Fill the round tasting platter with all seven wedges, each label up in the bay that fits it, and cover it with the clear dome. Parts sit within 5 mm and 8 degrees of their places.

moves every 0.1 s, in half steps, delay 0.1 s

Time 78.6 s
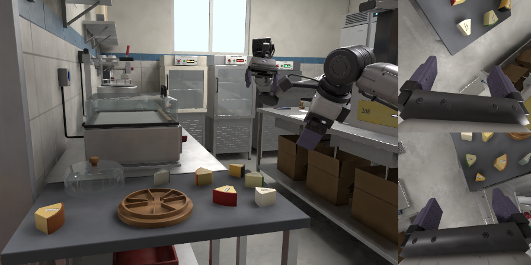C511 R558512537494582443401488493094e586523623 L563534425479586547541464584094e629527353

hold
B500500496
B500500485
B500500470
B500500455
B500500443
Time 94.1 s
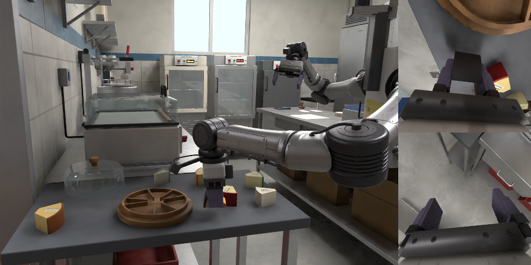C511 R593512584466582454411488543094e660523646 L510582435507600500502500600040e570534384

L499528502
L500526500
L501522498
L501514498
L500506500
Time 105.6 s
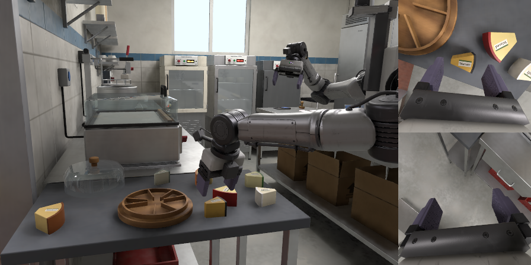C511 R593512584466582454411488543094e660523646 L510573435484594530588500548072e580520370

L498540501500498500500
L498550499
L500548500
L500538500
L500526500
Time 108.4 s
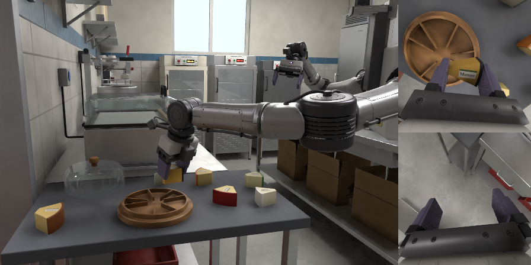C511 R593512584466582454411488543094e660523646 L480567450477594525573500569054e560521394

L500502500
hold
L500502500
L498514499
L498528501
L499536502
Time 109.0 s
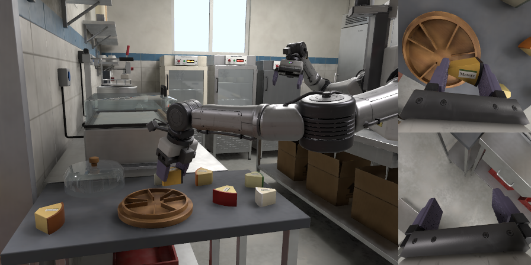C511 R593512584466582454411488543094e660523646 L480569450476594525573500569054e560522394

L500536500
L501532498
L501530498
L500524500
L499518502
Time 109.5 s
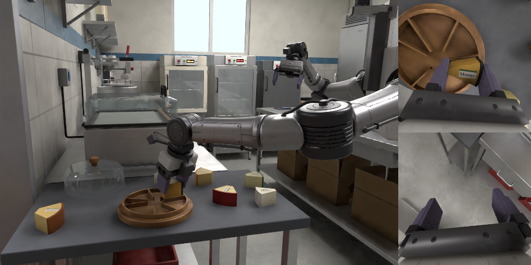C511 R593512584466582454411488543094e660523646 L480578450476594525573500569054e560526395

L500510500
hold
hold
L500502500500500500518
hold
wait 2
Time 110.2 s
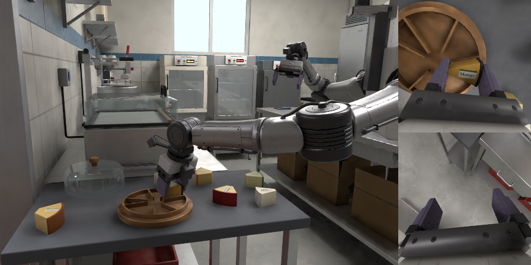C511 R593512584466582454411488543094e661523646 L480580450476594525573500569054e560527396

hold
hold
hold
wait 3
L500486500
L500472500
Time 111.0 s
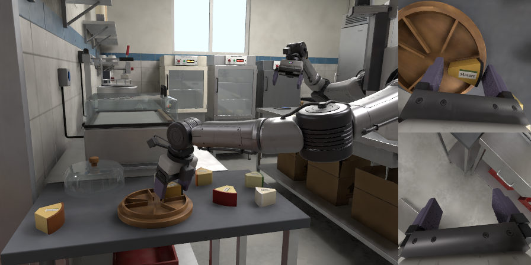C511 R593512584466582454411488543094e660523646 L480580450476594525573500569072e560527396

L500452500
L503446505500502500500
L509458519500512500500
L520484539500522500500
L534498569502538501500
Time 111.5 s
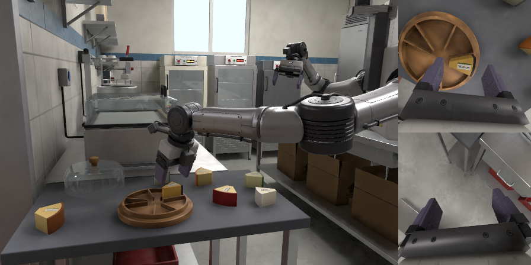C511 R593512584466582454411488543094e660523646 L481570451477594526575500566072e560523395

L545500593502550501500
L550500607502558501500
L553500610504560501500
L555502610504562501500e479504548
L554502606504560501500
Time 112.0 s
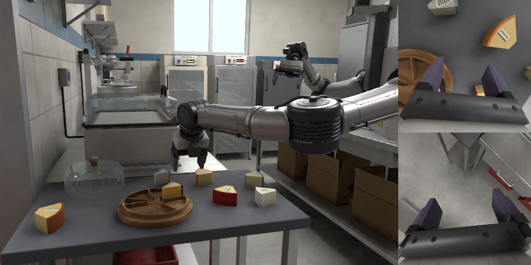C511 R593512584466582454411488543094e660523646 L492569474490593535596500528072e556525402

L547504595502554501500
L541508581502546499500
L528510554502530499500
L515508527502516499500
hold
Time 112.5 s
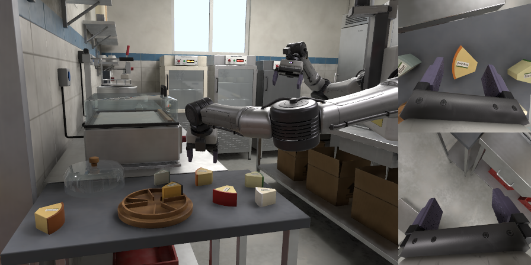C511 R593512585466582454411488543094e660523646 L503571497506592538599500484072e552527415

L500500500500502500500
L500500500
L500500500
L500504500
L500520500
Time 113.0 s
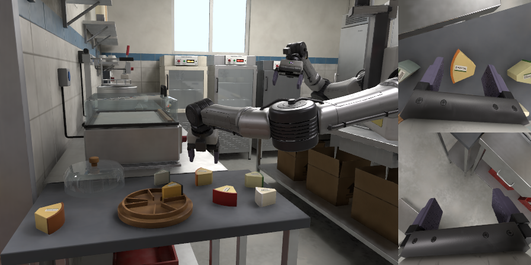C511 R593512584466582454411488543094e660523646 L504571498507592538598500481072e551527416

L500538500
L501550498
L501548498
L500536500
L499524502
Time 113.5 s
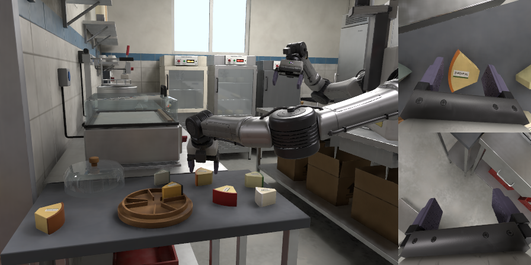C511 R593512584466582454411488543094e660523646 L504581498508592538598500481072e552531417

L500512500
hold
hold
L500500500500500500482
hold
hold
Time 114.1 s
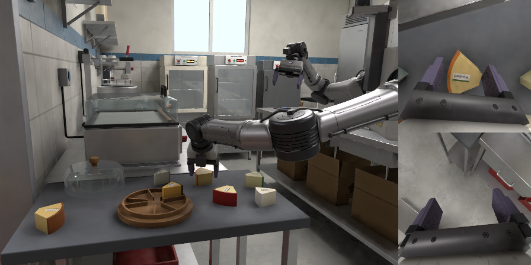C511 R593512584466582454411488543094e660523646 L504584498507592538598500481072e553533418

hold
hold
hold
hold
hold
L499486498500496500497
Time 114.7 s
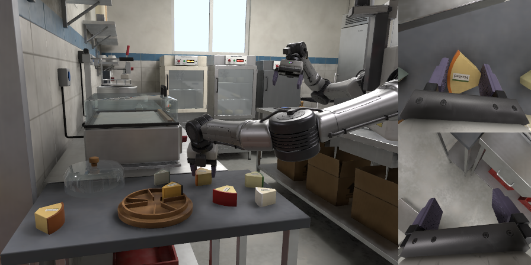C511 R593512584466582454411488543094e660523646 L504584498507592538598500481056e553533418

L496470493500488500500
L489438480500468500500
L483416468500448500500
L478418456500432500500
L477440449500424500497
